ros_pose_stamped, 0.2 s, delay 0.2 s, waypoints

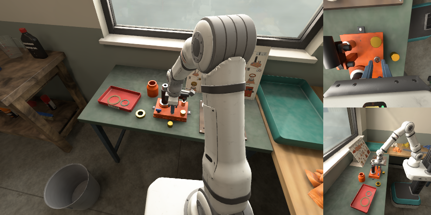R 535 133 63, 0 0 -100, -100 8 0, 24. Base. Camera 2 156 684, 65 5 -75, 8 -100 0
pose: {position: {x: 0.5350, y: 0.1334, z: 0.0632}, orientation: {x: 0.679, y: -0.734, z: 0.001, w: 0.001}}
gripper: {position: 0.0239}
base: {forward: 0.0000, left: 0.0000, turn_left: 0.000}

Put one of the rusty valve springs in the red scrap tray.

pose: {position: {x: 0.5350, y: 0.1335, z: 0.0467}, orientation: {x: 0.676, y: -0.737, z: 0.002, w: -0.001}}
gripper: {position: 0.0000}
